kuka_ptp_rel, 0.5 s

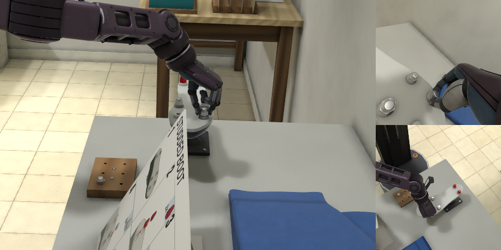R joints 92 34 -106 80 -117 52 -121, 639 -142 968, 0 0 -100, 100 1 0, 3, tips 11 28 105, 15 51 106, 6 37 59, -8 34 53, -18 33 48. Torso joints 697. Base. Camera 583 -1344 1499, 2 90 -43, 100 0 4

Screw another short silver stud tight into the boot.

PTP_REL {A1 -0.02, A2 0.00, A3 0.00, A4 -0.05, A5 0.03, A6 -0.03, A7 -0.05}
GRIP(10.5)
SET_thumb({thumb_x -7.9, thumb_y -20.5, thumb_z 5.7})
SET_index({index_x -0.4, index_y 20.0, index_z 5.8})
